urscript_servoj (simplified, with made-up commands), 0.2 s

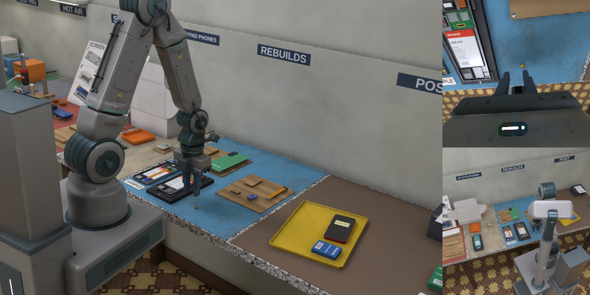R joints 13 19 -2 143 2 18 -9, 355 -81 58, 0 0 -100, -14 -99 0, 28. Torso joints 506. Base. Camera -716 -830 771, 78 48 -40, 53 -85 3
servoj([0.2314, 0.3379, -0.0382, 2.4890, 0.0431, 0.3135, -0.1656])
rq_move(189)
set_torso([0.506])
set_base([0.000, 0.000, 0.0000])

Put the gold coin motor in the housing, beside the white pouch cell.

servoj([0.2818, 0.3939, -0.0366, 2.4860, 0.0393, 0.2605, -0.2111])
set_base([0.000, 0.000, 0.0003])
